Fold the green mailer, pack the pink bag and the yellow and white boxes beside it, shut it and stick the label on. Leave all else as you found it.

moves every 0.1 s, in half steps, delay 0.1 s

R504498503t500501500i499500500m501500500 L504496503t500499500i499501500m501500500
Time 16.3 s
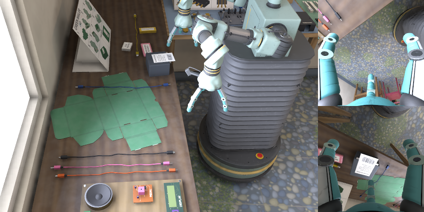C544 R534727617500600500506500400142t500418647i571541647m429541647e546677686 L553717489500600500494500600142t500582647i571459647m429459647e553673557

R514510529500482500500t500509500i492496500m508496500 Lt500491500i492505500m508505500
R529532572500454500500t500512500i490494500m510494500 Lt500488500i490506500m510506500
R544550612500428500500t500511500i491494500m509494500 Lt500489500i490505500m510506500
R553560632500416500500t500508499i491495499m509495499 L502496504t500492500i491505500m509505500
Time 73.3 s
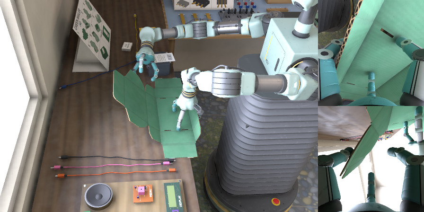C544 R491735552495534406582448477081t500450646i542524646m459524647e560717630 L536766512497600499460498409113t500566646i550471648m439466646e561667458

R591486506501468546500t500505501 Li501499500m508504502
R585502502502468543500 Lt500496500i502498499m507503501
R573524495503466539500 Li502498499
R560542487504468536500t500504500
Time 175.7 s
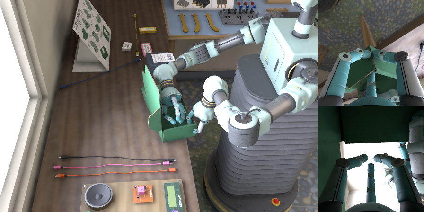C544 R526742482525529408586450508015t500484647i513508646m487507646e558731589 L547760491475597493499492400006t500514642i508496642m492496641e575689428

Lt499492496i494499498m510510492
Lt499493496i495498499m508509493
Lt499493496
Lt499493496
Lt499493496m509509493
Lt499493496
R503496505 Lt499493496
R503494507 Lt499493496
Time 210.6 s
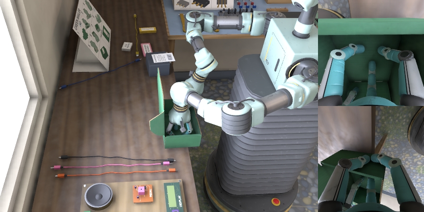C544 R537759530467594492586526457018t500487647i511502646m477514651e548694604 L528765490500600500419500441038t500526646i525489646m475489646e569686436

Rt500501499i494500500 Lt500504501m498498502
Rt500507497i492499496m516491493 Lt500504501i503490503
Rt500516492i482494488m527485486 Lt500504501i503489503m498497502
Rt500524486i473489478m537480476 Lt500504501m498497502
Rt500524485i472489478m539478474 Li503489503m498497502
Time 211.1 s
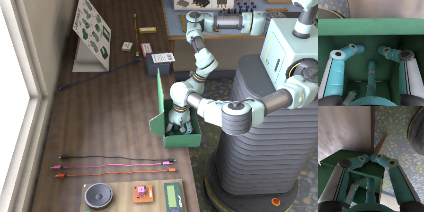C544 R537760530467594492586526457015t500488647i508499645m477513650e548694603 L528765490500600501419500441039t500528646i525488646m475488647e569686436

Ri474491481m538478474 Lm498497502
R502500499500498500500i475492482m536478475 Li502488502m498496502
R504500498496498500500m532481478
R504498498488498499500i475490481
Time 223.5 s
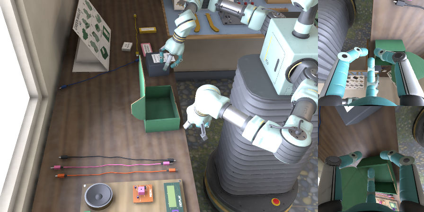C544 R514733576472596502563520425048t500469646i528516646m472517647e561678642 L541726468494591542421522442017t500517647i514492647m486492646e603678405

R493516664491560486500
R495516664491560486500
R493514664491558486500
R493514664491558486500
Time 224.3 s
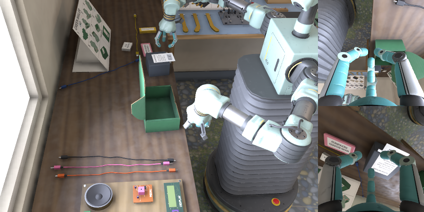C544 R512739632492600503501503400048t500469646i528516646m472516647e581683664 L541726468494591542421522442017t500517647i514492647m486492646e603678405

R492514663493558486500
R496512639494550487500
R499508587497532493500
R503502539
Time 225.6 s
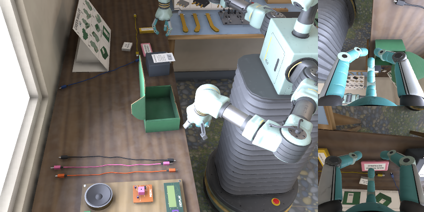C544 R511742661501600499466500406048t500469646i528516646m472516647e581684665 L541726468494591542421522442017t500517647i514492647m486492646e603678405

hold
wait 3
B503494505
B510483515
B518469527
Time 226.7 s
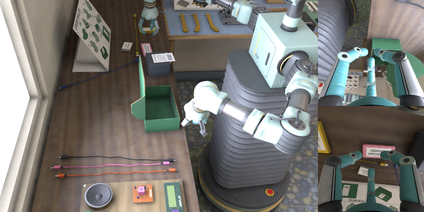C544 R484742661502600499477500403048t500469646i528516646m472516647e549684674 L536726474490591541429522433017t500517647i514492647m486492646e606678420

B528453542
B522461535
B516472525
B509484514
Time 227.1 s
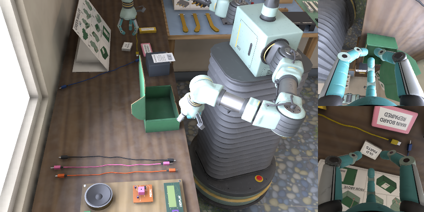C544 R458743659502600499489499401048t500469646i528516646m472516647e525684679 L532726479485591539437522426017t500517647i514492647m486492646e608678432

hold
hold
hold
hold
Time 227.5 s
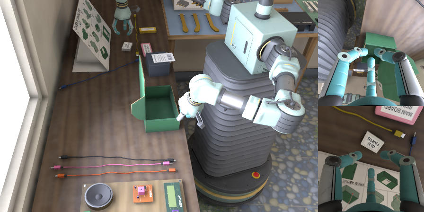C544 R456741658501600500490500400048t500469646i528516646m472516647e523684679 L532726479484591539438522425017t500517647i514492647m486492646e609678433

hold
hold
hold
hold
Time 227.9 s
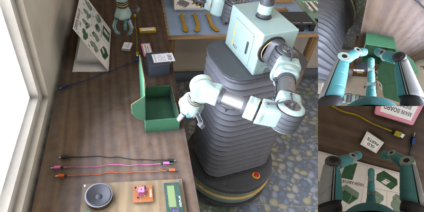C544 R455742658502600499490500400048t500469646i528516646m472516647e522684679 L531726479484591539438522425017t500517647i514492647m486492646e608678433

hold
hold
hold
hold
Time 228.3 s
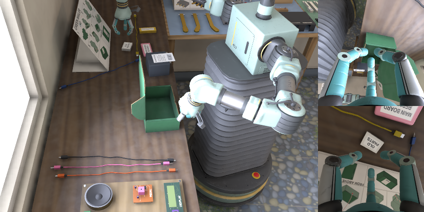C544 R455742658501600499490500400048t500469646i528516646m472516647e522684679 L532726479484591539438522425017t500517647i514492647m486492646e608678433

L535500495478494490500
L570500489457488478500
L599500485438484471500
L601500484437484470500
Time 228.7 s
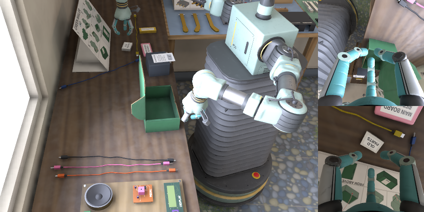C544 R455742658502600499490500400048t500469646i528516646m472516647e523684679 L541727477491597520443512418017t500517647i514492647m486492646e609673433

L572500489455488479500
hold
L514500496491498495500
hold
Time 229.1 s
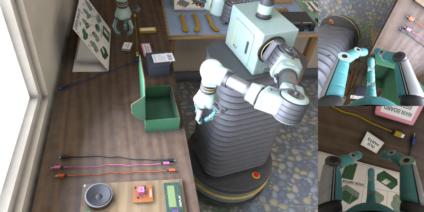C544 R455742658502600499490500400048t500469646i528516646m472516647e522684679 L550727475499600500448500414017t500517647i514492647m486492646e608669434

hold
hold
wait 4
Rt500491500i508504500m492504500
Rt500485500i512507500m488507500
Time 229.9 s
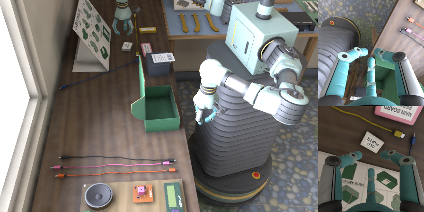C544 R455742658502600499490500400048t500468646i528516646m472517647e522684679 L550727475500600500448500414017t500517647i514492647m486492646e608669434

Rm489506500
hold
hold
hold
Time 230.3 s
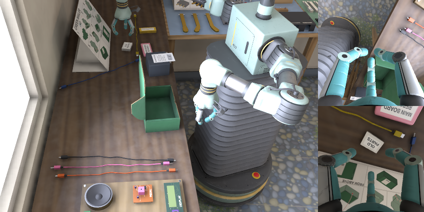C544 R455742658501600499490500400075t500454646i539523646m461523647e522684679 L550727475500600500448500414017t500517647i514492647m486492646e608669434

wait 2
R507518501500502500500
R516556506501504502500
R521590508501506502500
R522608510502506504500
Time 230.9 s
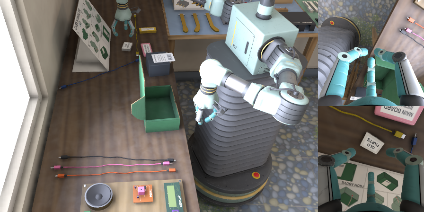C544 R457747658501600500489500401076t500454646i539523646m460523647e524688681 L550727475500600500448500414017t500517647i514492647m486492646e608669434

R516600506
R511580504
R506550499
hold
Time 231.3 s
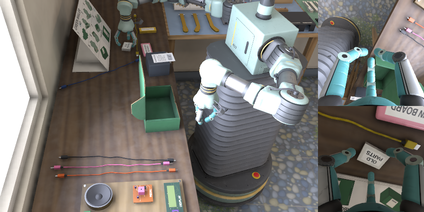C544 R459764660500600500487500401076t500454646i539523646m460523647e525695682 L550727475500600500448500414017t500517647i514492647m486492646e608669434

hold
R502498499
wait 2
Rt500505500i496498500m504497500
hold
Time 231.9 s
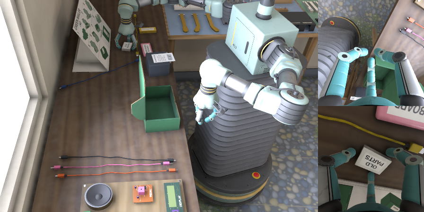C544 R459766659500600500487500401075t500454646i539523646m461523647e525695682 L550727475500600500448500414017t500517647i514492647m486492646e608669434

Rt500505500i496498500m504497500
Rt500505500i496498500m505497500
Rt500505500i496498500m505498500
Rt500505500i496498500m505498500
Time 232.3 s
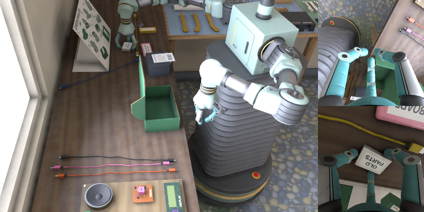C544 R459766659500600500487500401064t500461646i535520646m465520647e525695682 L550727475500600500448500414017t500517647i514492647m486492646e608669434

Rt500504500i496498500m505497500
Rt500504500i496498500m505497500
Rt500501500i499499500m502499499
Rt500504499i495497499m506496498
Rt500507498i490494497m510494497
Rt500509498i488493497m511494497
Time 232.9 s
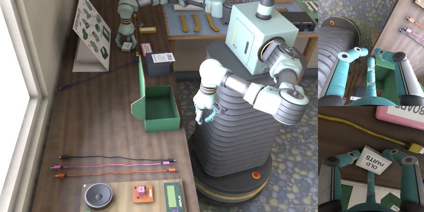C544 R459766659500600500487500401054t500465646i531518646m470517646e525695682 L550727475500600500448500414017t500517647i514492647m486492646e608669434

R502490499t500508498i489494497
R502476499
R502446499m511495497
R503412501
R504384500 L504498498
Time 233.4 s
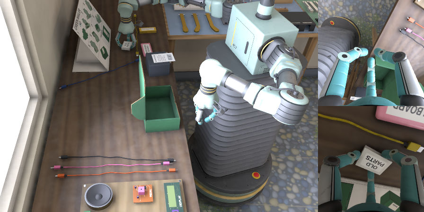C544 R459761659500600500487500401054t500466646i531518646m470517646e526692683 L550727475500600500448500414017t500517647i514492647m486492646e608669434

R504368498
R504386498
R502428499
hold
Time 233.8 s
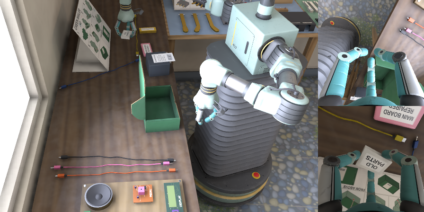C544 R459741659500600500487500401054t500466646i531518646m470517646e526684683 L550727475500600500448500414017t500517647i514492647m486492646e608669434

hold
hold
hold
R531496453500498500500
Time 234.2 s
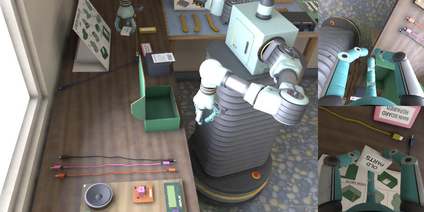C544 R459740659500600500487500401054t500466646i531518646m470517646e526684683 L550727475500600500448500414017t500517647i514492647m486492646e608669434

R557496405500494500500
R578496369500492500500
R585496361500490500500
R586496358498490501500
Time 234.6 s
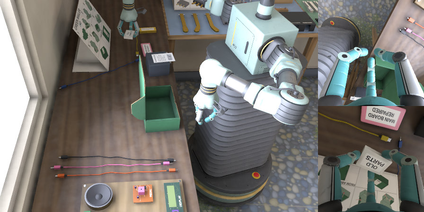C544 R467740644500600501490501401054t500466646i531518646m470517646e526685683 L550727475500600500448500414017t500517647i514492647m486492646e608669434

R586496358497490499500
R586496358499490498500e465502453
R584496359499490498500
R583496357499490498500
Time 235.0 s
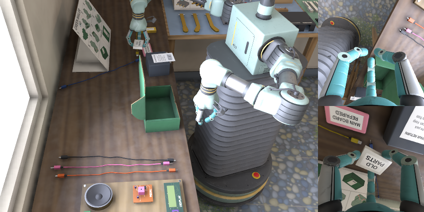C544 R481739620500600500496500400054t500466646i531518646m470517646e521685676 L550727475500600500448500414017t500517647i514492647m486492646e608669434

R583496357499492498500
R584496359500492500500
R584496359500490500500
R579498357498490501500
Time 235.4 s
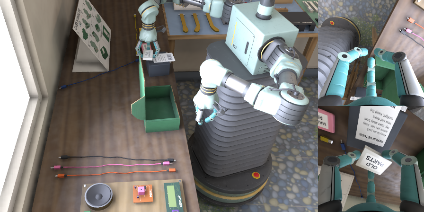C544 R495739596500600501501501400054t500466646i531518646m470517646e512687661 L550727474500600500448500414017t500517647i514492647m486492646e608669434

R570498352497490499500
R555498348497490499500
R540496344499490498500
R525496341500490500500
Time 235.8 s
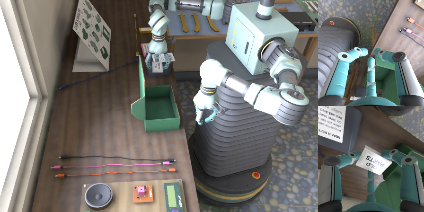C544 R505739570500600500507500400054t500466646i531518646m470517646e505688637 L550727474500600500448500414017t500517647i514492647m486492646e608669434

R513496339500490500500
R506498338498490501500
R503500342498492501500
R503514360498492501500
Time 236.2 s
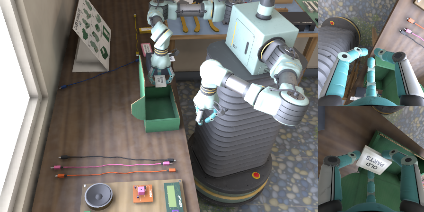C544 R507739542500600501513501401054t500466646i531518646m470517646e505687609 L550727474500600500448500414017t500517647i514492647m486492646e608669434

R502532386498494501500
R500560429
R498582468
R499598494
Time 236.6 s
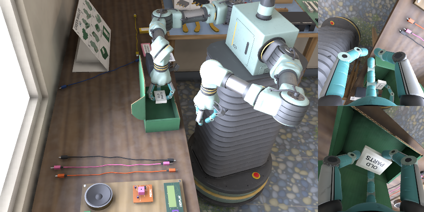C544 R507746524500600501516501401054t500466646i531518646m470517646e509691594 L550727474500600500448500414017t500517647i514492647m486492646e608669434

R502602504
R502584504
R502558504i489495497m511496497
R501528502
